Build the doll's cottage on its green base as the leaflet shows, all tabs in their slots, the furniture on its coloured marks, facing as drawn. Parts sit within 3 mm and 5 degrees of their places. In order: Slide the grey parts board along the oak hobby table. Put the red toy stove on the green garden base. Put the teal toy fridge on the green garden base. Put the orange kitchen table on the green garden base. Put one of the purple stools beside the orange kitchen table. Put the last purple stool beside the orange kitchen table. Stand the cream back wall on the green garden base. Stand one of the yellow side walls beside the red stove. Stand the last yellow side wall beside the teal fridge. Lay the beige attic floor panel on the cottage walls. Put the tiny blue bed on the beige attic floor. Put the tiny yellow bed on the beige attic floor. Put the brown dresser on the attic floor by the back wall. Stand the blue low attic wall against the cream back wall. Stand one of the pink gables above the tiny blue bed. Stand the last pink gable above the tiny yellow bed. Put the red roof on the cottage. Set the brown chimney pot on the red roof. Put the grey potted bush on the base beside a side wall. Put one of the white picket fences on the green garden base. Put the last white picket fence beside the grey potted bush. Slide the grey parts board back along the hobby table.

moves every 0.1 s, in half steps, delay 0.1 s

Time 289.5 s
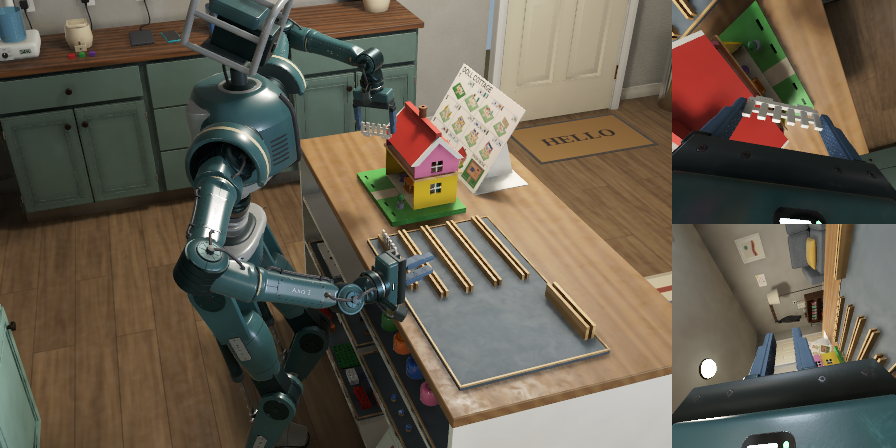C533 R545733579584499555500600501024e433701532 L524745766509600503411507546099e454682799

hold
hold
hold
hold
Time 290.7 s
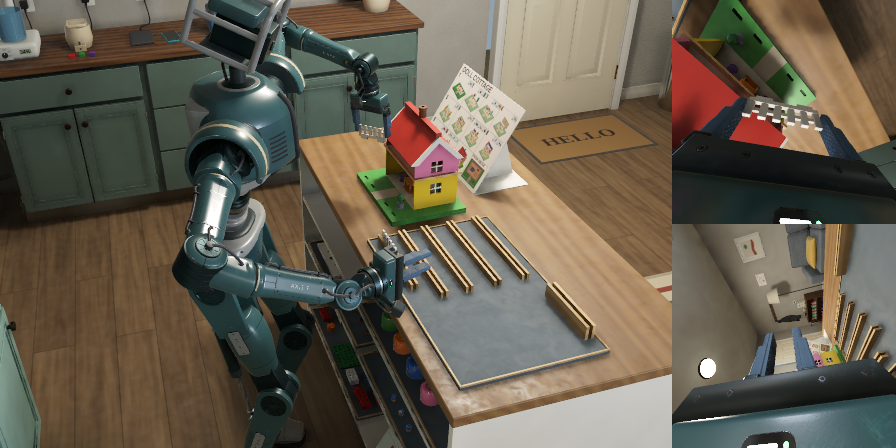C533 R545733580583499555500600501024e433701533 L522754773512599504425507566099e449679800

L495538522507536497500
L496540520507538497500
L496542515507538497500
L497546512508536499500
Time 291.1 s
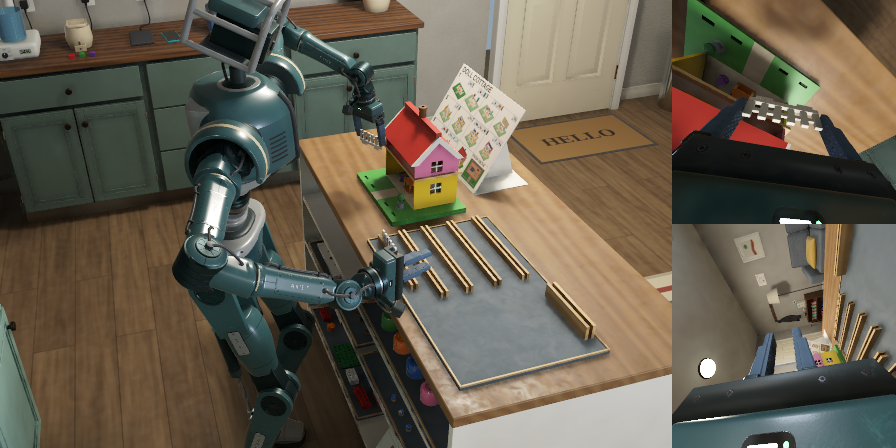C533 R545733580583499555500600501024e433701533 L521763778516599505449504586099e449678800

L498554510506536499500
L500568509505528498500
L499582507504520498500
L497584503502510499500
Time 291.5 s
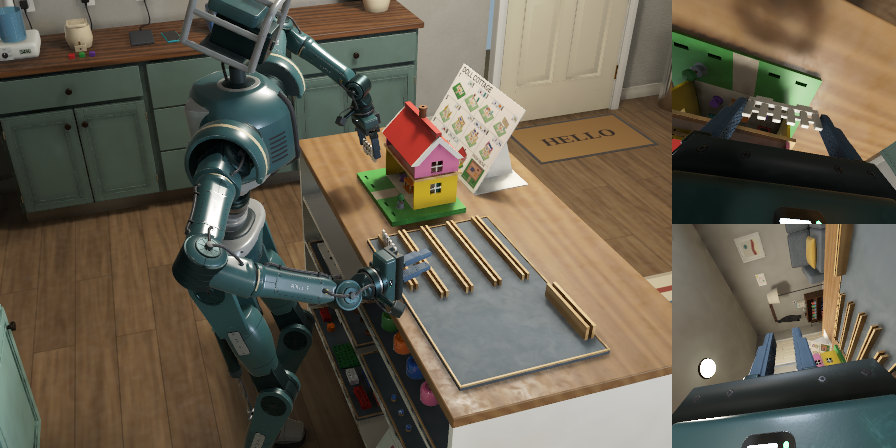C533 R545733580583499555500600501024e433701533 L521777780517598505468501595099e454681800

L498574501
L500554500
L500534500
L500516500
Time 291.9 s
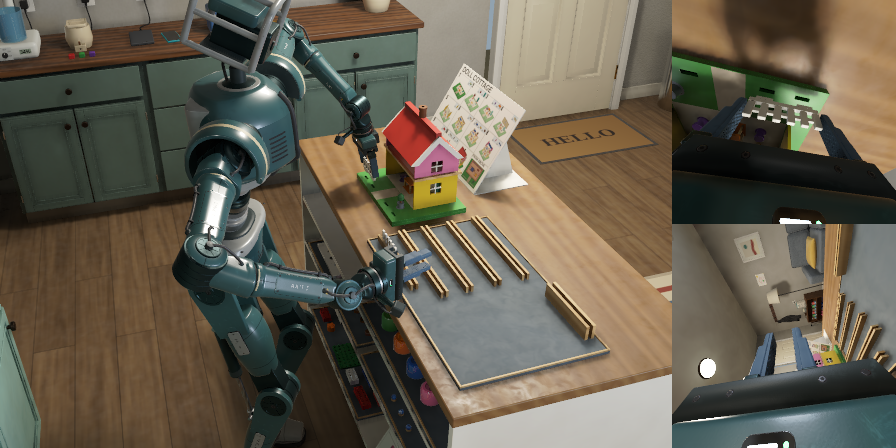C533 R545733580583499555500600501024e433701533 L521789780518598505469500595099e460686800

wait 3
L500500500
hold
hold
L499508498
L499514498503502501500
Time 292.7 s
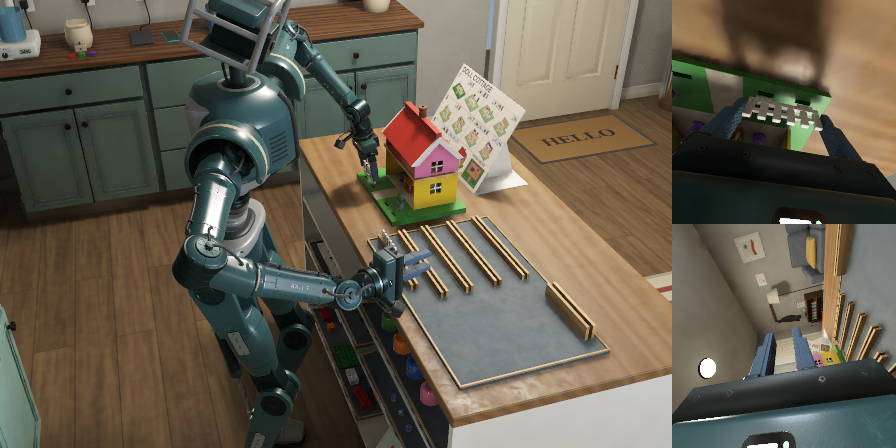C533 R545733580583499555500600501024e433701533 L521791780518598505469500595099e461687800

L500518500
L501516502
L500514500
L500512500
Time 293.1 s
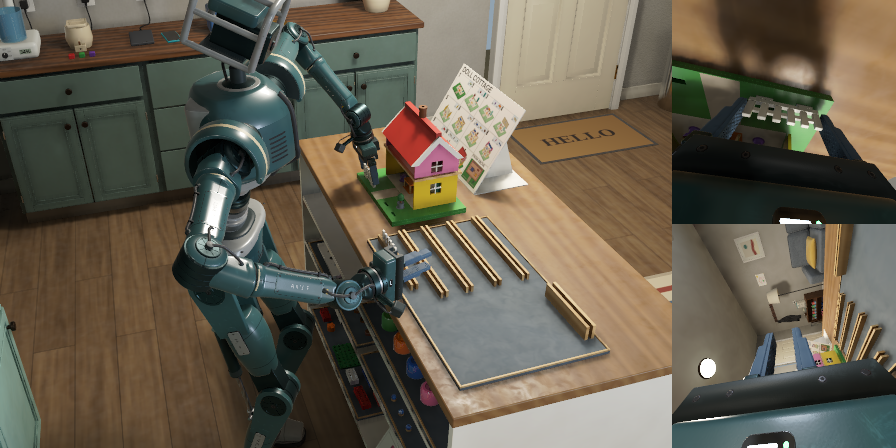C533 R545733580583499555500600501024e433701533 L521794780517598506470499595099e463689800

L500508500
hold
hold
L500506500500500500511
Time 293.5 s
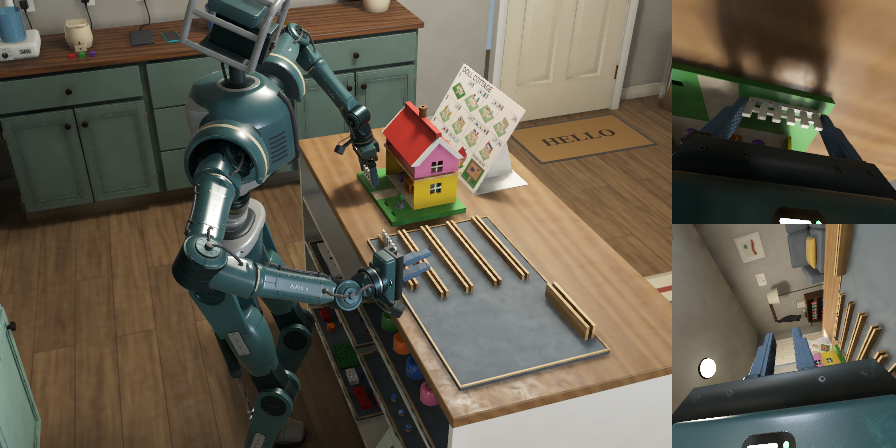C533 R545733580583499555500600501024e433701533 L521794780518598506470499595099e463689800

hold
hold
hold
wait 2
L500484500
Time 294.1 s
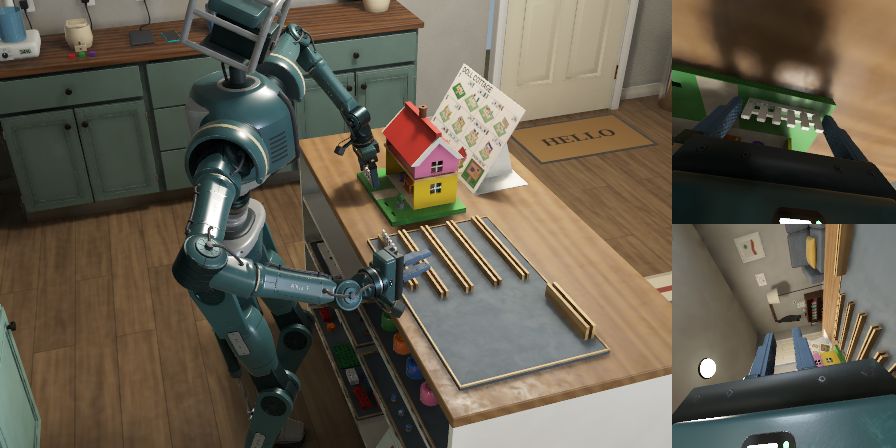C533 R545733580583499555500600501024e433701533 L521795780518598506470499595110e463689800

L500466500
L501440497
L502422486e461474500
L508418459
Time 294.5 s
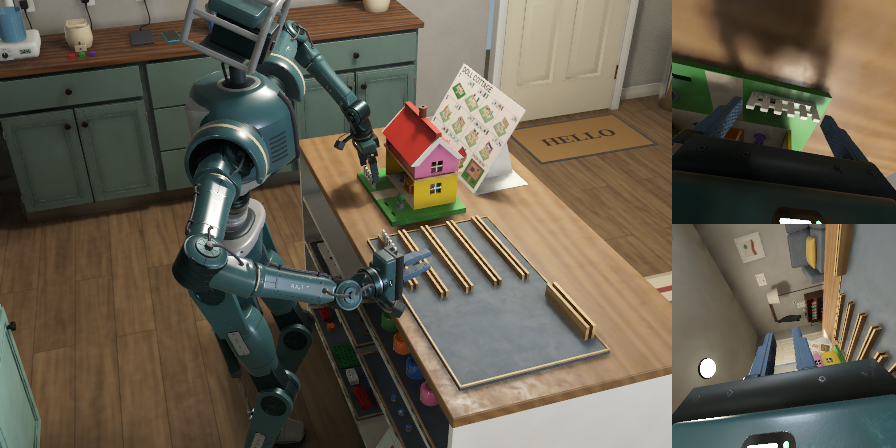C533 R545733580583499555500600501024e433701533 L521786779518598506470499595110e458684800

L514430430
L527452409
L536474400
L544490399
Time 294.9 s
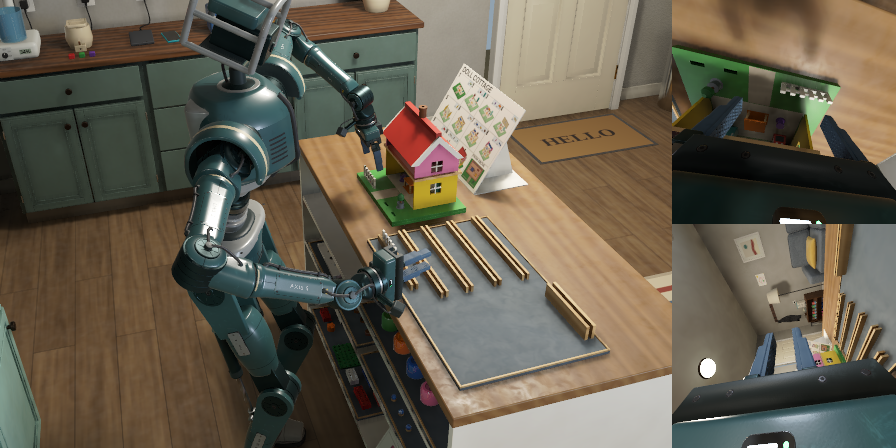C533 R545733580584499555500600501024e432701533 L526773761518598506470499595110e462689800

L549500399
L549506399e597566471
L543508397e598560460
L528510393
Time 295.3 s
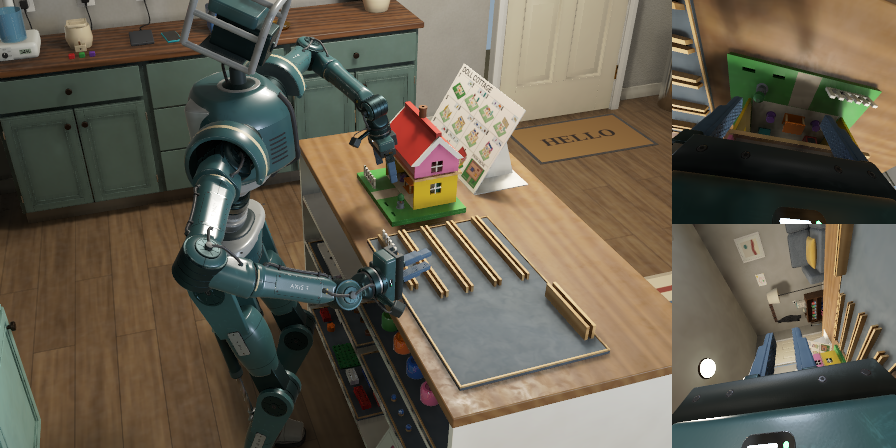C533 R545733580583499555500600501024e433701533 L535773743518598506470499595110e482702795

L512512391
L494510391
L481510390
L473510392
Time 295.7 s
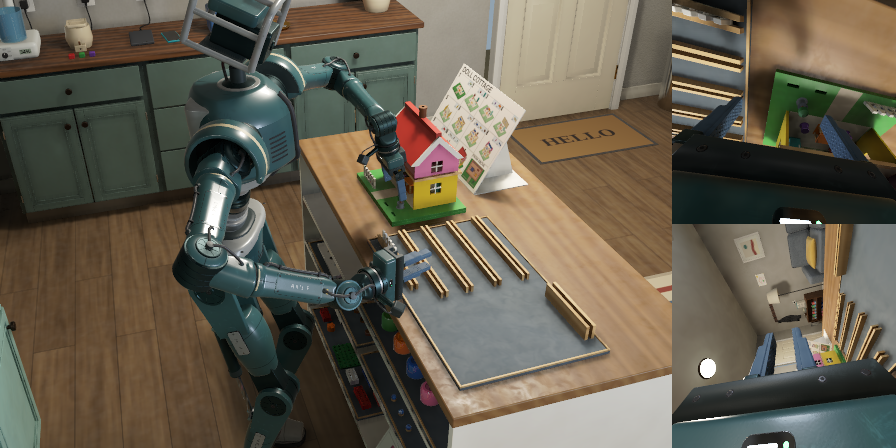C533 R545733580584499555500600501024e433701533 L536776717518598506470499595110e498714783

L473512392
L478518394
L485522395
L494528408
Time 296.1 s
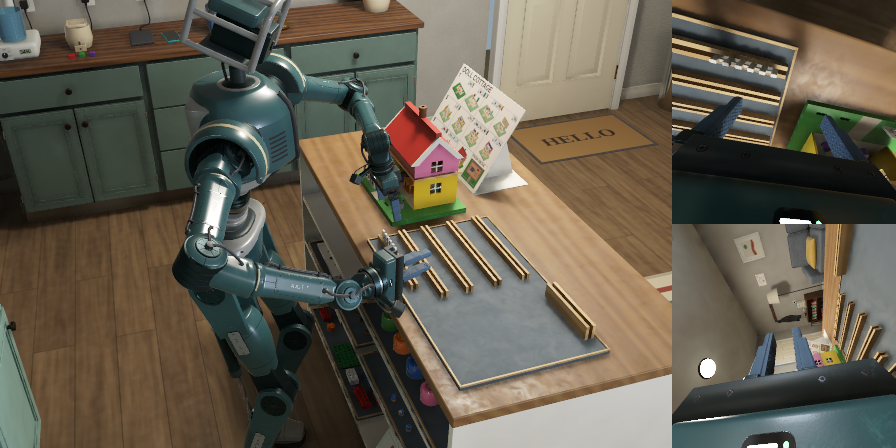C533 R545733580584499555500600501024e433701533 L531779697518598506470499595110e510725765

L498534428
L500534461
L500528485
L501516497
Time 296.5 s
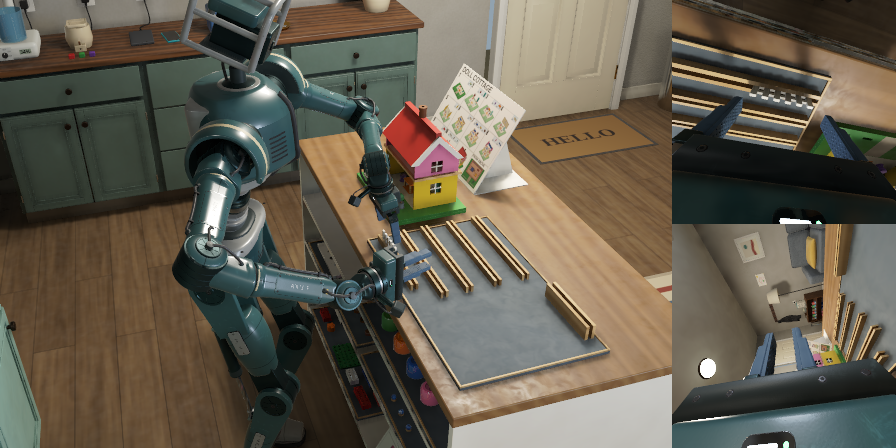C533 R545733580584499555500600501024e433701533 L531785684518598506469499595110e513730755

L500506500
hold
hold
hold
L503508501498500501500
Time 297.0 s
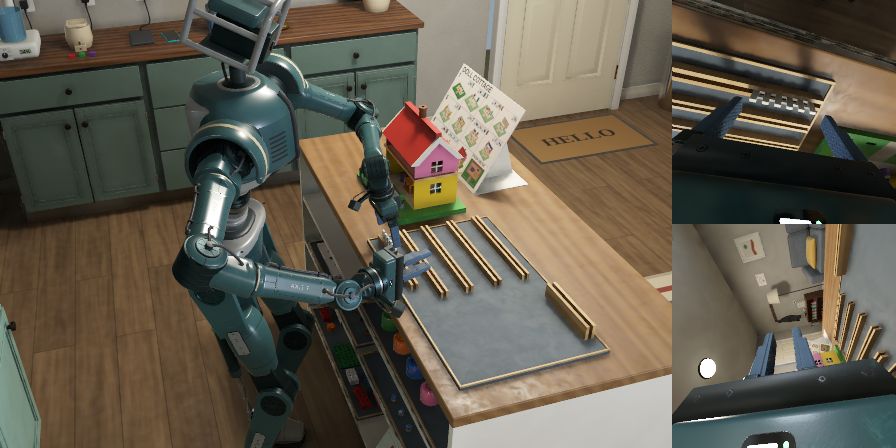C533 R545733580583499555500600501024e433701533 L531787684518598506470500595110e513730755

L503518501
L503530501
L502536499
L502532499
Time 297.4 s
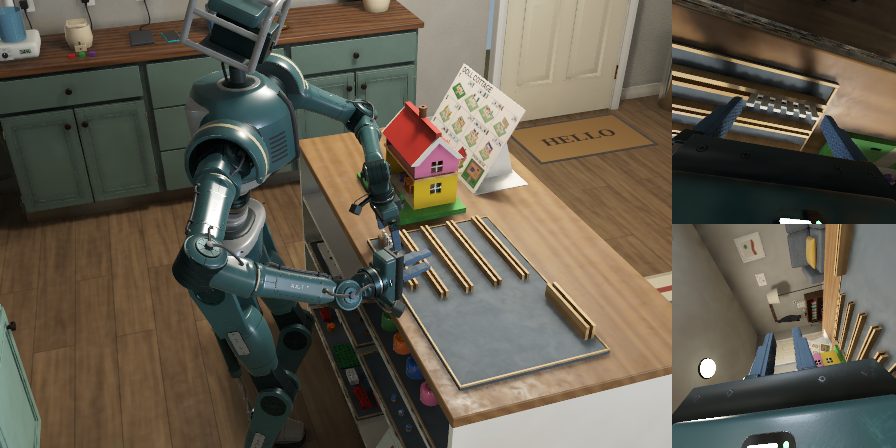C533 R545733580583499555500600501024e433701533 L531792684517598505470500595110e512732755

L500522500
L500510500
hold
hold
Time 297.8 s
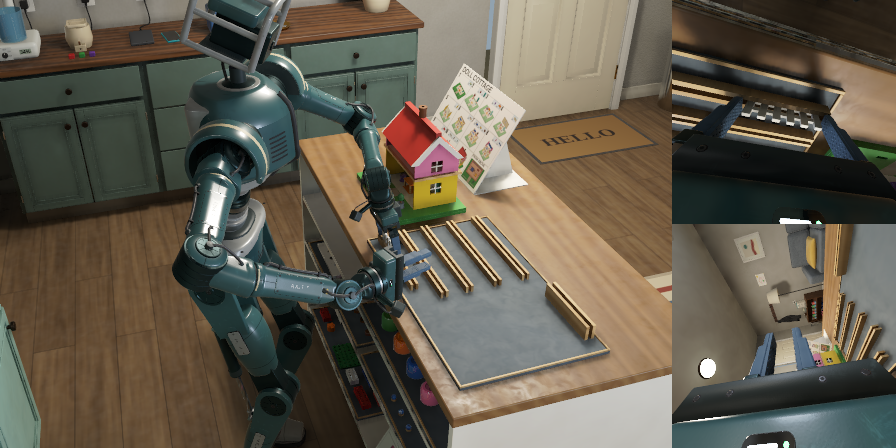C533 R545733580583499555500600501024e433701533 L531795684517598505470500595110e511733755

L500500500500500500460
L500500500500500500460
L500500500500500500460
L500500500500500500460
L500500500500500500490
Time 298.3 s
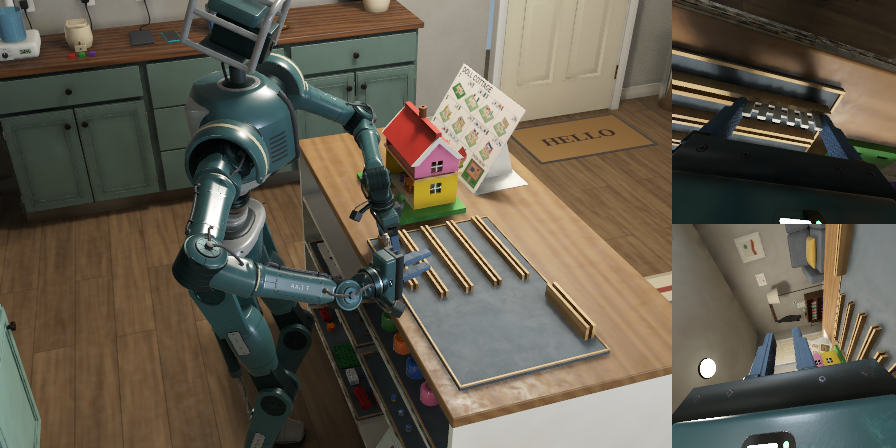C533 R545733580583499555500600501024e433701533 L531795684517598505470500595099e511733755

L500500500500500500490
L500500500500500500490
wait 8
L502486499
L502470499
L501448502
L500430509
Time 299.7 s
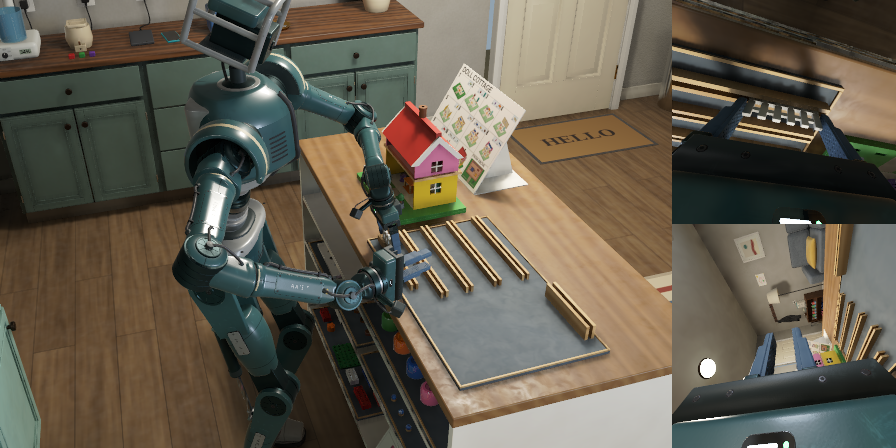C533 R545733580583499555500600501024e433701533 L531791684517598505470500595099e512731755

L503420531501500502500
L508426556
L512448580
L516472594
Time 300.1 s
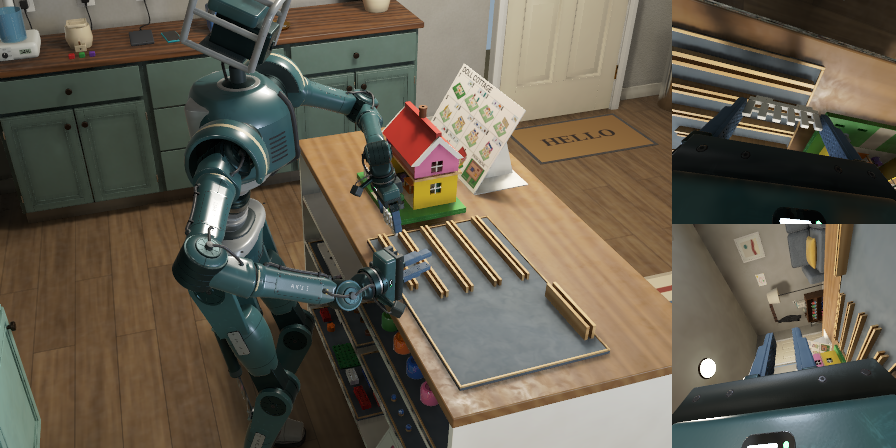C533 R545733580583499555500600501024e433701533 L533774695517598505470500595099e511722766

L518492602
L514504603
L508514604
L500522601
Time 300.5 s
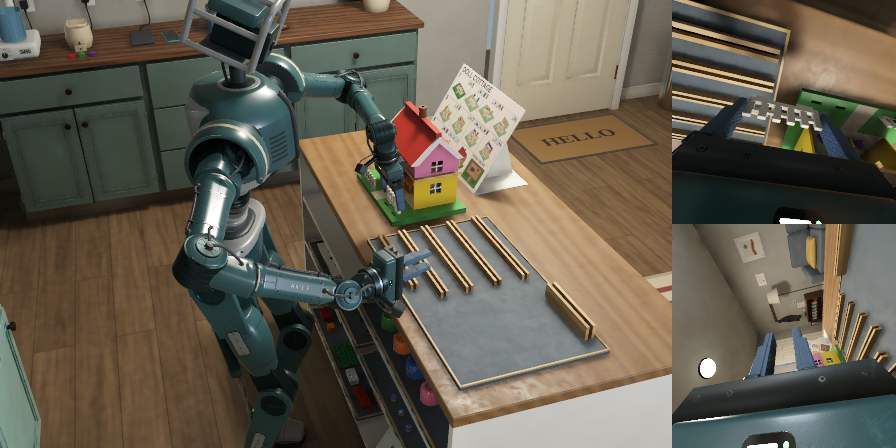C533 R545733580583499555500600501024e433701533 L536774714517598505470500595099e498714783

L496534598
L496544588502498499500
L497552565
L498556540
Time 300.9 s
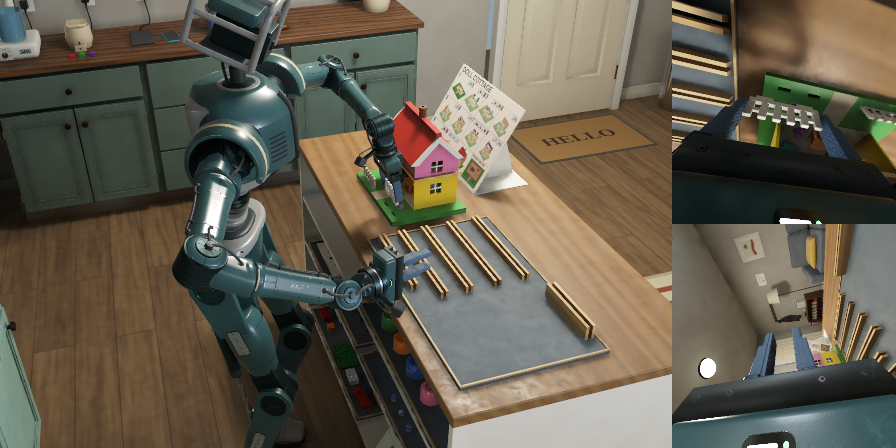C533 R545733580583499555500600501024e433701533 L535782733517598506469500595099e487709791

L499546518
L501530506
L500514500
L499506498
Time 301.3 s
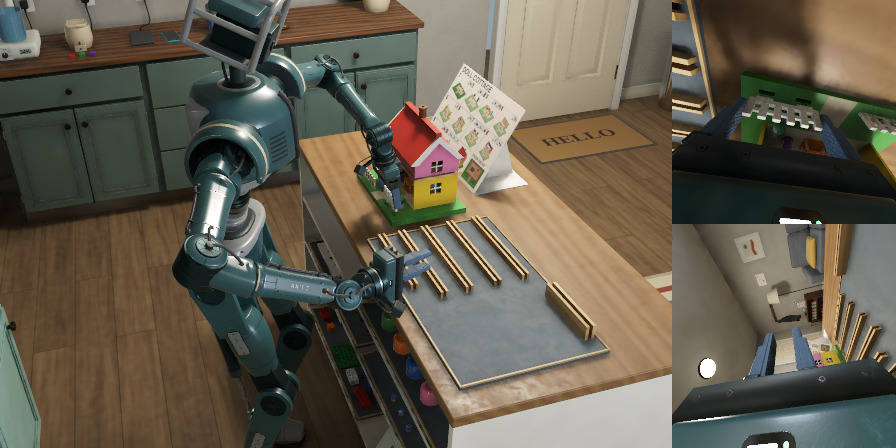C533 R545733580583499555500600501024e433701533 L535790737517598506469499595099e486710791

hold
hold
hold
L500506500
L497512499499500498500
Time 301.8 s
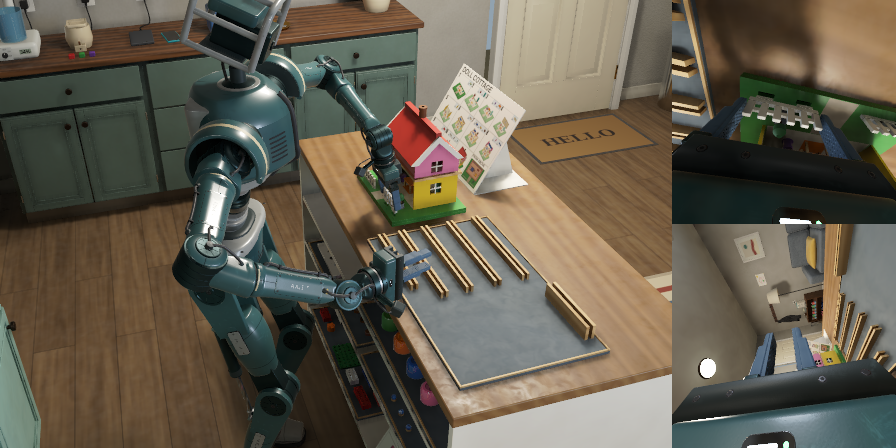C533 R545733580583499555500600501024e433701533 L535791737517598506469499595099e486711791

L497516499
L498516501
L500514500
L500514500
